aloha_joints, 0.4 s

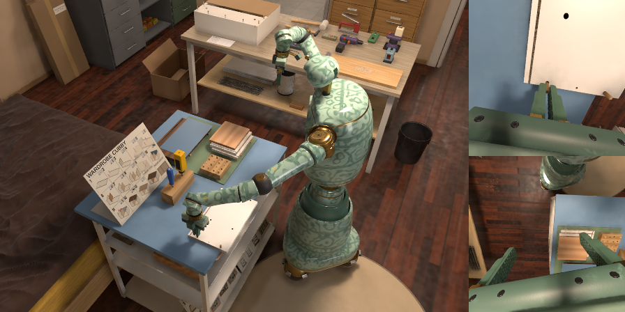R joints 139 52 -82 123 -101 138 -154, 338 -235 407, 0 0 -100, 0 100 0, 110. L joints 82 49 -79 35 114 -93 86, 576 544 50, 0 2 -100, -96 28 1, 6. Torso joints 271. Base. Camera 172 1575 1562, 16 -71 -69, -98 -22 0
[1.427, 0.855, -1.385, 0.608, 1.986, -1.619, 1.506, 0.06, 2.425, 0.910, -1.439, 2.140, -1.762, 2.405, -2.687, 1.00, 0.271, 0.000, 0.000, 0.000]

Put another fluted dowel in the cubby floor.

[1.413, 0.842, -1.380, 0.583, 1.982, -1.602, 1.486, 0.00, 2.425, 0.910, -1.438, 2.141, -1.761, 2.405, -2.686, 1.00, 0.271, 0.000, 0.000, 0.000]
